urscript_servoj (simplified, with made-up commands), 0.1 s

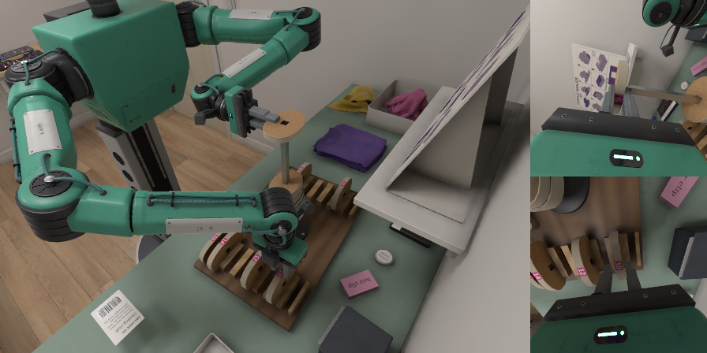R joints 84 27 -99 70 88 -77 -46, 712 -183 126, 0 0 -100, 100 0 0, 24. L joints 92 17 -103 122 -2 -105 12, 593 -11 393, 100 -1 0, 0 0 -100, 15. Torso joints 705. Base. Camera 931 -480 776, -46 57 -69, 82 57 -7
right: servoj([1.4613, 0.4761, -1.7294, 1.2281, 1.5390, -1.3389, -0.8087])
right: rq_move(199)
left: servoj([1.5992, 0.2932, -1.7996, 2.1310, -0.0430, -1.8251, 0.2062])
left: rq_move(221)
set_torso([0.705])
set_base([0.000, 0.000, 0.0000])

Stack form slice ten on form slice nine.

right: servoj([1.4327, 0.4668, -1.7315, 1.2087, 1.5234, -1.3161, -0.8145])
left: servoj([1.5729, 0.2869, -1.8223, 2.1219, -0.0763, -1.8292, 0.2201])
left: rq_move(236)
